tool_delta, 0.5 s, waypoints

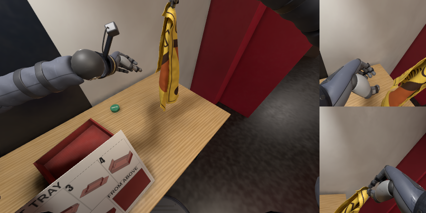R 39 71 485, -11 82 56, -15 -57 81, 0, tips 16 32 124, 18 47 124, 6 46 63, -10 43 55, -22 42 50. L -95 280 459, 66 63 41, 52 1 -85, 30, tips 15 -25 125, 21 -69 126, 4 -70 125, -12 -70 121, -27 -72 109. Base. Head 0 49. Camera 1445, 0 75 66, 100 0 0

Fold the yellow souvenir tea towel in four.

R500499501500500500500t501517494i503484492m500500500r501500500l501499501 L532514528512517490500t500500500i500500500m500500500r500500500l500500500 B500500500 E500501
